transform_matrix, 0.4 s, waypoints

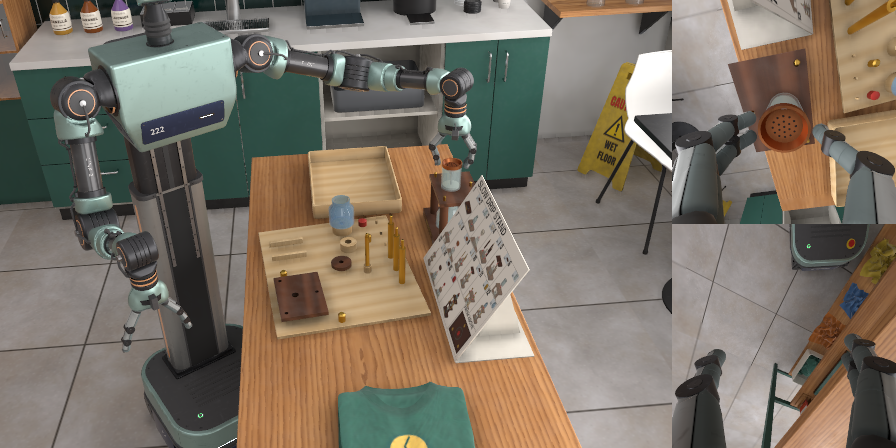R 458 -273 116, 0 0 -100, 0 100 0, 126, tips 0 -75 146, 12 74 147, -12 74 147. L 428 659 240, 0 0 -100, -69 -72 0, 62, tips 0 41 145, 12 -38 147, -12 -38 146. Base. Camera 1753 -603 1230, -70 45 -55, 56 82 -4
right matrix: -1.000 0.000 -0.002 0.458 0.000 1.000 -0.001 -0.273 0.002 -0.001 -1.000 0.116; gripper: 0.126; thumb: 0.000 -0.075 0.146; index: 0.012 0.074 0.147; middle: -0.012 0.074 0.147
left matrix: 0.725 -0.689 0.002 0.428 -0.689 -0.725 -0.001 0.659 0.002 0.000 -1.000 0.240; gripper: 0.062; thumb: 0.000 0.041 0.145; index: 0.012 -0.038 0.147; middle: -0.012 -0.038 0.146
base: 0.000 0.000 0.000

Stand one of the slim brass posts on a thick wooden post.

right matrix: -1.000 0.000 -0.002 0.457 0.000 1.000 0.001 -0.274 0.002 0.001 -1.000 0.116
left matrix: 0.733 -0.680 0.002 0.440 -0.680 -0.733 -0.001 0.629 0.002 -0.001 -1.000 0.270; gripper: 0.068; thumb: 0.000 0.043 0.145; index: 0.012 -0.042 0.147; middle: -0.012 -0.042 0.146
